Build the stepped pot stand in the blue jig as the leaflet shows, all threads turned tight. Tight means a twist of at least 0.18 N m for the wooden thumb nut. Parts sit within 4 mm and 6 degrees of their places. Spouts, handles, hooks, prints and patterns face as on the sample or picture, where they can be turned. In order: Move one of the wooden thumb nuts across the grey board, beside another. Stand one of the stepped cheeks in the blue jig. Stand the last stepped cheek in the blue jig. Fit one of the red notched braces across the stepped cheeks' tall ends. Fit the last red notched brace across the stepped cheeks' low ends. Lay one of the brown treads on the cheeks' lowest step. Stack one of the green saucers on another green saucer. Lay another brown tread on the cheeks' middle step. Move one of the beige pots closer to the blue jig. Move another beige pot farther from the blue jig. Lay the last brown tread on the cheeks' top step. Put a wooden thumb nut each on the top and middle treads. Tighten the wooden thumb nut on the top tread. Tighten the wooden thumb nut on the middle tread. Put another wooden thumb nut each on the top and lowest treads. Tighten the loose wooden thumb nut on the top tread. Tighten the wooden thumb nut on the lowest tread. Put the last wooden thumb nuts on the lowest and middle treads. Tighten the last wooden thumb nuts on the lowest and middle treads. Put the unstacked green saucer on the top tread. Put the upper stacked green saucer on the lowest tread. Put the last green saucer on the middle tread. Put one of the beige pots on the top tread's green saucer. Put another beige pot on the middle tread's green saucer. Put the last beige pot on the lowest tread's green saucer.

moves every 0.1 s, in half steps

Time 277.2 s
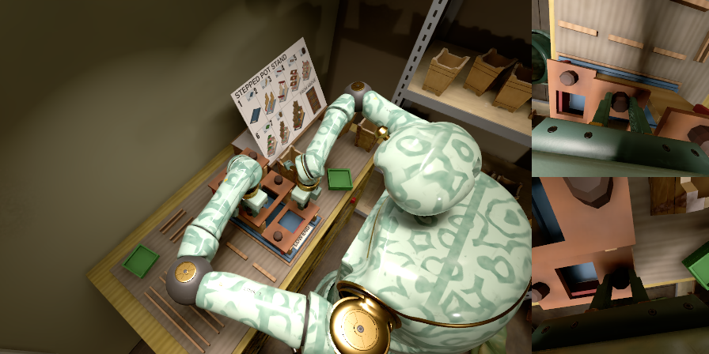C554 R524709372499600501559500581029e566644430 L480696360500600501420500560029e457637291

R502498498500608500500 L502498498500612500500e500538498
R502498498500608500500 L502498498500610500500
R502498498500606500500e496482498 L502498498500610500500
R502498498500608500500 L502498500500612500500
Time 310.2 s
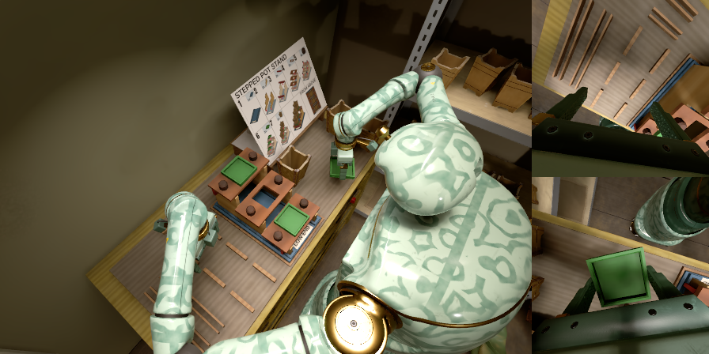C554 R560702406511599498483500401085e617635440 L451683324500600501530499595110e455647254

R437418471500520500500
R422436462500520500500
R408456455500520500500
R400472453500520500500
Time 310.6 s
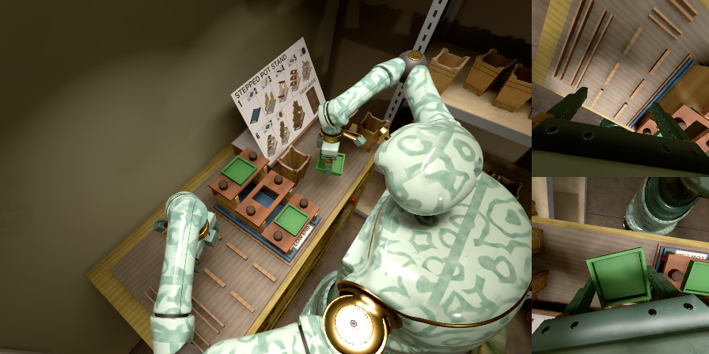C554 R545687399511599497469501405085e599624440 L451683324500600501530499595110e455647254

R398482453498520500500
R400486453498520502500
R398488453500520502500
R398488453500520502500
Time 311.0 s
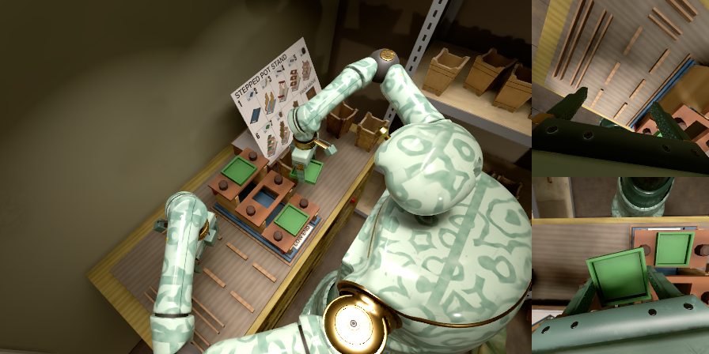C554 R523684389511599495455501411085e576619433 L451683324500600501530499595110e455647254

R400490453500520502500
R398494453500520502500
R400504455500518502500
R406516457500516502500
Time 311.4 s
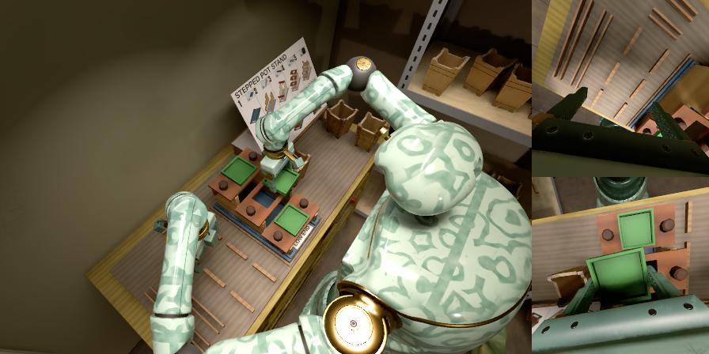C554 R502683379511599494443501418085e557618421 L451683324500600501530499595110e455647254

R432534468500512502500
R457544482
R480534493500502502500
R494518500
